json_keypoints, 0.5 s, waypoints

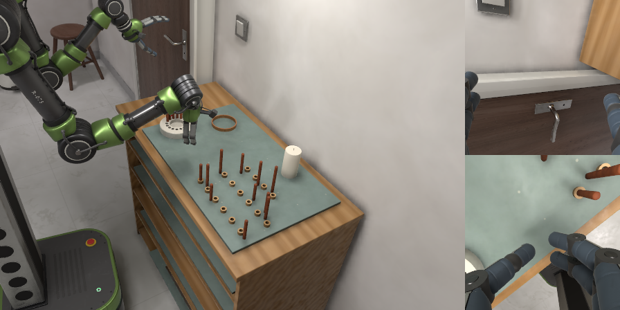R 559 -163 1004, 0 0 -100, -48 -88 0, 14, tips 0 -16 146, 12 15 147, -12 15 147. L 576 327 1161, 91 19 -38, -37 -8 -93, 126, tips 0 75 145, 12 -74 147, -12 -74 147. Base. Camera 229 -1209 1825, 33 70 -63, 92 -37 6
{"right": {"points": [559.5, -163.1, 1123.5, 567.7, -148.5, 1003.5, 551.2, -178.5, 1003.6], "thumb": [0.0, -16.5, 145.8], "index": [11.5, 14.9, 146.6], "middle": [-11.5, 14.9, 146.6]}, "left": {"points": [467.0, 303.6, 1206.2, 549.0, 320.6, 1093.3, 602.6, 332.9, 1228.7], "thumb": [0.0, 75.2, 145.4], "index": [11.5, -74.1, 146.5], "middle": [-11.5, -74.1, 146.5]}, "base": [0.0, 0.0, 0.000]}

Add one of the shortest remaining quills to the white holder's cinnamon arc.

{"right": {"points": [571.0, -318.4, 1105.8, 582.6, -305.3, 985.8, 560.8, -332.1, 985.8], "thumb": [0.0, -16.9, 145.7], "index": [11.5, 15.2, 146.6], "middle": [-11.5, 14.5, 146.7]}, "left": {"points": [467.0, 303.4, 1206.3, 549.0, 320.4, 1093.4, 602.5, 332.7, 1228.8]}}
